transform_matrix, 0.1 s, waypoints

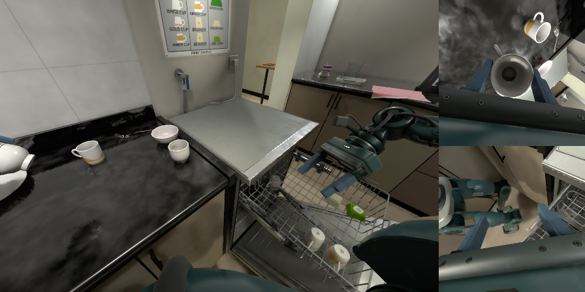R 300 -323 924, -4 74 -68, 96 -17 -24, 86. L 436 365 1034, 45 -35 -82, 75 -34 56, 63. Base. Head -14 37. Camera 114 -21 1225, 78 -19 -60, -24 -97 0
right matrix: 0.291 0.956 -0.036 0.300 0.655 -0.172 0.735 -0.323 0.697 -0.238 -0.677 0.924; gripper: 0.086
left matrix: 0.478 0.754 0.450 0.436 0.872 -0.344 -0.349 0.365 -0.108 0.559 -0.822 1.034; gripper: 0.063
base: 0.000 0.000 0.000
head: -0.245 0.645

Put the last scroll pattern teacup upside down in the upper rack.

right matrix: 0.284 0.959 -0.017 0.326 0.466 -0.123 0.876 -0.258 0.838 -0.257 -0.482 0.984
left matrix: 0.567 0.672 0.476 0.421 0.782 -0.258 -0.568 0.266 -0.259 0.694 -0.672 1.044; gripper: 0.058
head: -0.242 0.645
